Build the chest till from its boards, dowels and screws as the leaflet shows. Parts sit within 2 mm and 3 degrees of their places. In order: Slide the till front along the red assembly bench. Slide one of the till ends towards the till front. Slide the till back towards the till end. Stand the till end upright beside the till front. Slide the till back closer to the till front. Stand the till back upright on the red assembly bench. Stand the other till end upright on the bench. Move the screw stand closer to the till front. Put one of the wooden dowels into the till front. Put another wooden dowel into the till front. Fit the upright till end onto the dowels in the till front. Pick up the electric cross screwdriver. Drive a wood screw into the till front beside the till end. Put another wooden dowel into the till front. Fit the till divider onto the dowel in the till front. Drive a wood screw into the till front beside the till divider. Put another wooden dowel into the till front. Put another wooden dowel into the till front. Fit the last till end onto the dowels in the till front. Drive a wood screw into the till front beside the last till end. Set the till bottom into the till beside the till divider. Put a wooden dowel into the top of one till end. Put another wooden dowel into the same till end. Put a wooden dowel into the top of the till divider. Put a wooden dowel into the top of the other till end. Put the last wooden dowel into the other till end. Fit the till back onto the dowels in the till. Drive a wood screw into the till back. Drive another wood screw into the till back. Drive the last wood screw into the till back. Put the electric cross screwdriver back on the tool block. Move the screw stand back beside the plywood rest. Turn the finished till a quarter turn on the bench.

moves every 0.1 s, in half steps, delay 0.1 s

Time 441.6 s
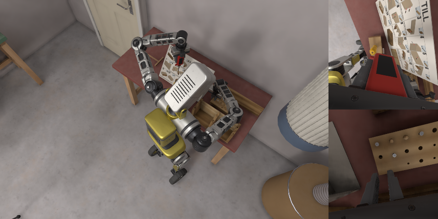C565 R592876454500600500577500437018e604802386 L523796486497600500594502535042e457767495

R500508500
R499516502
R497526501
R499530502
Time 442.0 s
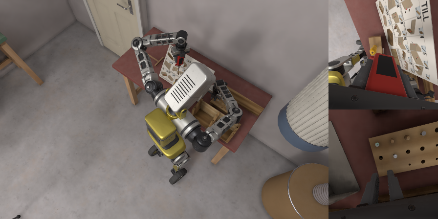C565 R592879455500600500577500437018e603803387 L523796486497600500594502535042e457767495

R500530500
R500524500
R500516500
R500508500
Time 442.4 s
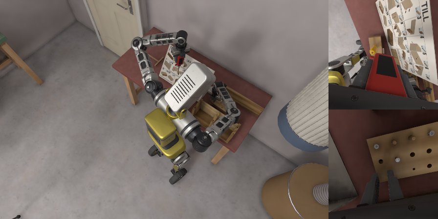C565 R592884455500600500577500437018e602806387 L523796486497600500594502535042e457767495

hold
R501500498
R501500498500500500482
hold
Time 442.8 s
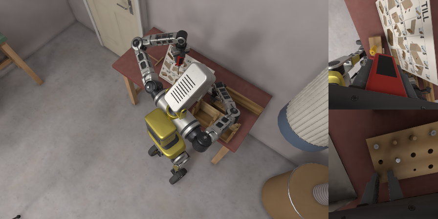C565 R592885455500600500577500437013e601807387 L523796486497600500594502535042e457767495

hold
hold
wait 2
R500500500500500500518
hold
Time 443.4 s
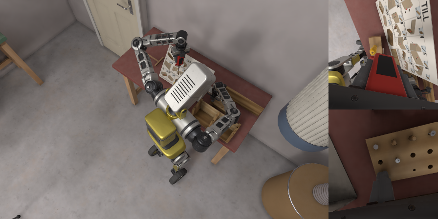C565 R592885455500600500577500437013e601807387 L523796486497600500594502535042e457767495

hold
hold
R498496499
R498488499
R500476500
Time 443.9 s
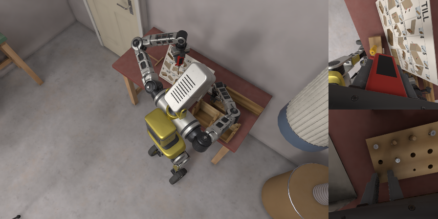C565 R592885455500600500577500437018e602806387 L523796486497600500594502535042e457767495

R500466500
R500466500
R499474497
R499484497
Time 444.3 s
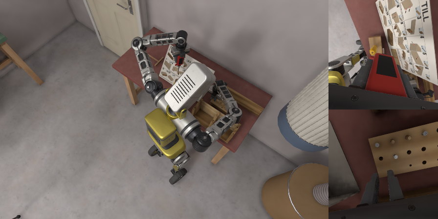C565 R592878455500600500577500437018e603803386 L523796486497600500594502535042e457767495

hold
hold
hold
R518500490
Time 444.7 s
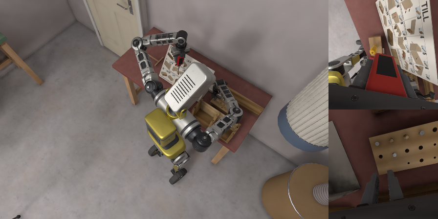C565 R592876454500600500577500437018e604802386 L523796486497600500594502535042e457767495

R541498476
R572498461
R597500448
R606502444
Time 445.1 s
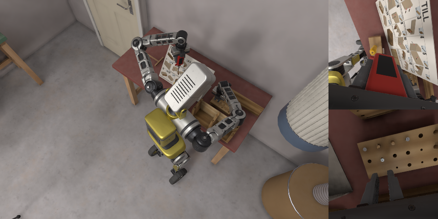C565 R601876449500600500577500437018e608801381 L522796486497600500594502535042e457767495

R602502446
R579502458
R551500471
R524498484
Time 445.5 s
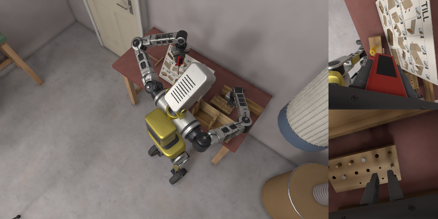C565 R624876438500600500577500437018e615800369 L523796486497600500594502535042e457767495

R509498494
hold
hold
R500508500
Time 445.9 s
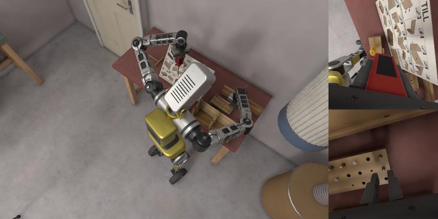C565 R626876436500600500577500437018e615800368 L523796486497600500594502535042e457767495

R498518499
R498526499
R498530499501502498500
R498528499
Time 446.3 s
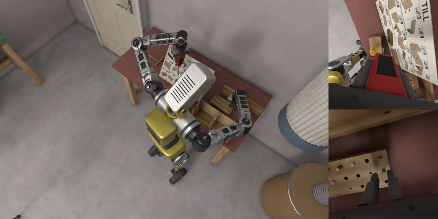C565 R626881436500600500577500436018e615803369 L523796486497600500594502535042e457767495

R501524498500500500500
R503514499
R500506500
hold
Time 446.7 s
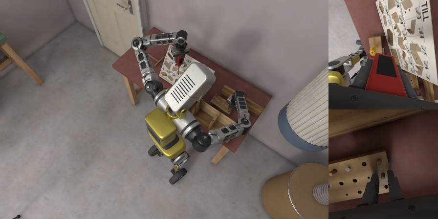C565 R626885436500600500577500436018e614805369 L523796486497600500594502535042e457767495

hold
R500500500500500500482
hold
hold
hold
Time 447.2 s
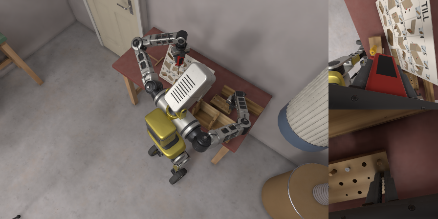C565 R626885436500600500577500436006e614805369 L523796486497600500594502535042e457767495

hold
hold
R500492500
R498482499
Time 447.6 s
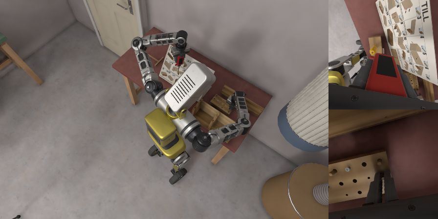C565 R626885436500600500577500436006e614805369 L523796486497600500594502535042e457767495

R494466498
R485450498
R458434492500498500500e517456485
R429426488500494500500
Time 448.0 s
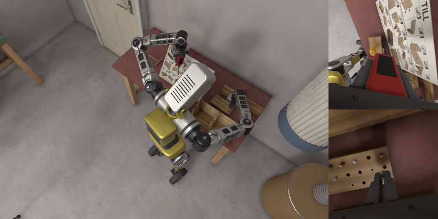C565 R623876436501600500577500436006e616801367 L523796486497600500594502535042e457767495

R411420484499492502500
R401416485499488502500
R401414485497482501500
R404414484497480501500
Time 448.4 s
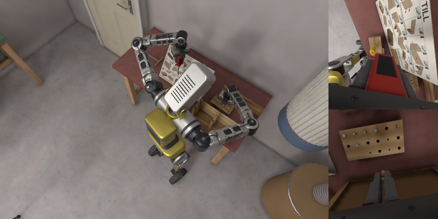C565 R600855432501600500583499444006e619788363 L523796486497600500594502535042e457767495

R403416486499478502500
R401426487499476502500
R394452488499474502500
R387482488499470502500
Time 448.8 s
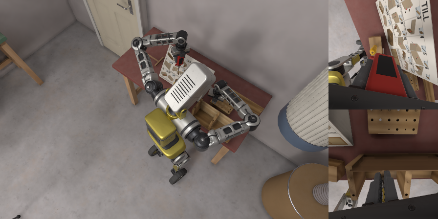C565 R581841429501600500591499458006e618781366 L523796486497600500594502535042e457767495

R383508487499470502500
R388522486500472500500
R414522486500476500500
R445516494499484502500
